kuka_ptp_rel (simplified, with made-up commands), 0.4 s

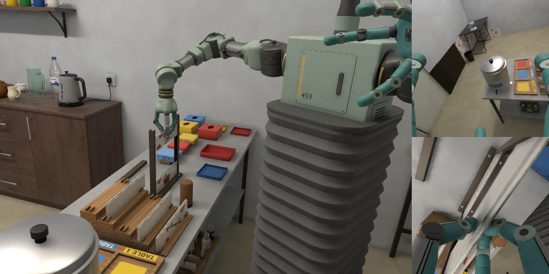R joints 74 106 -97 110 -116 79 42, 231 -587 252, 0 1 -100, -49 87 0, 4, tips 0 -12 145, 5 7 142, -4 7 143. L joints 59 59 -4 140 -122 93 -77, 422 210 657, 74 -61 -29, -59 -79 15, 142, tips 0 82 147, 71 -41 147, -71 -41 147. Torso joints 497. Base. Camera 957 450 694, -64 -69 -34, -75 66 4

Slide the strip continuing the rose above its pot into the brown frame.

R: PTP_REL {A1 -1.69, A2 -6.21, A3 -11.32, A4 -5.68, A5 2.58, A6 -15.76, A7 6.95}
R: GRIP(44.5)
L: PTP_REL {A1 0.07, A2 0.00, A3 -0.02, A4 0.01, A5 0.00, A6 0.03, A7 0.03}
